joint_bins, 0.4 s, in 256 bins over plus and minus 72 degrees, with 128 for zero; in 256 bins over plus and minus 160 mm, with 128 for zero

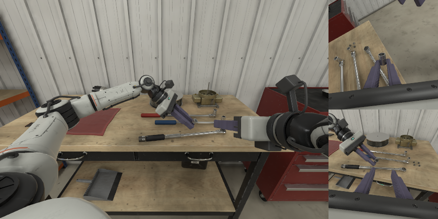R joints 66 2 -50 99 -135 71 25, 527 180 185, 48 73 -49, 79 -60 -11, 50. L joints 73 73 -64 86 -63 62 -61, 571 336 94, 46 -59 -66, -87 -46 -19, 20. Torso joints 321. Camera 135 65 420, 63 63 -45, 71 -71 0

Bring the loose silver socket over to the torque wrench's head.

131 121 126 115 124 126 131 100 119 136 122 156 134 79 155 0 129
